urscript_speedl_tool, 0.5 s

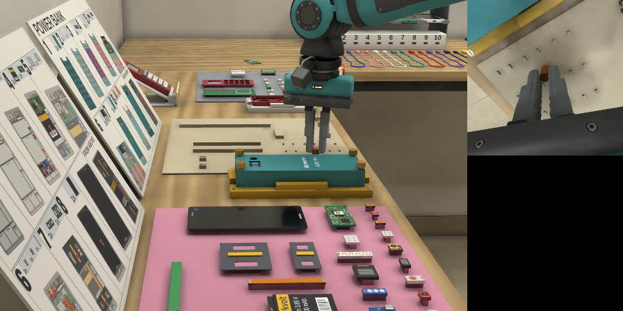R 144 351 1127, -1 100 0, -97 0 25, 10. Camera 1208, 0 31 95, 100 -1 0

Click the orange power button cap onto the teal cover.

speedl(in_tool([0.037, 0.027, -0.149, 0.00, -0.01, -0.33]), a=5)
rq_move(254)
